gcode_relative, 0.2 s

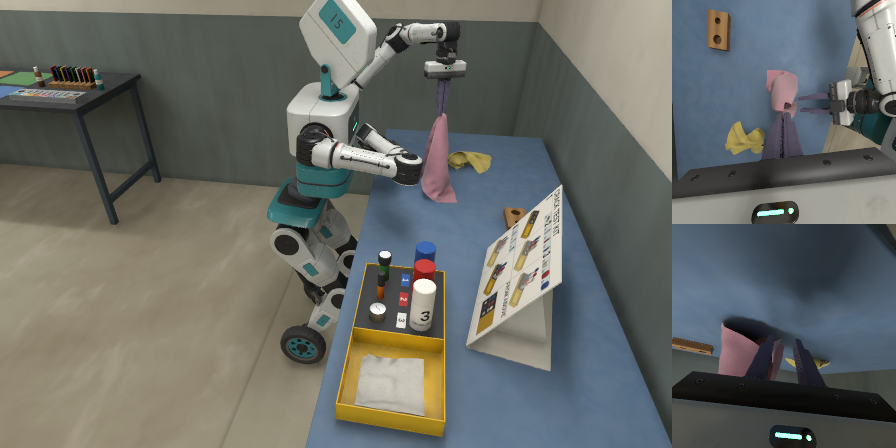R 368 56 52, 67 29 -68, -39 92 0, 36. L 443 57 302, 2 -7 -100, -94 -33 0, 2. Base. Camera 414 -1517 888, -18 80 -57, 98 21 -1

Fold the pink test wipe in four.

T1 G91 G1 X5.8 Y0.9 Z-3.5 A0.1 B-0.1 C-2.9 S35.6
T2 G91 G1 X0.0 Y0.0 Z0.0 A0.0 B0.0 C0.0 S3.6
